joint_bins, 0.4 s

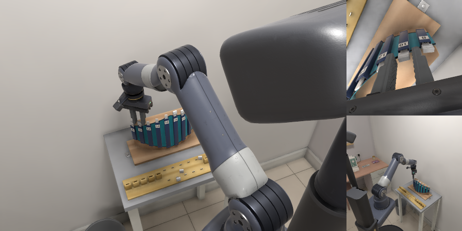R joints 10 57 58 0 65 55, 633 -103 176, 0 0 -100, 91 43 0, 25. Torso joints 583. Base. Camera -66 370 976, 53 -50 -68, -71 -70 -4

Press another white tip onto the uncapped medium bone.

128 126 129 128 130 128 57 128 128 128 128
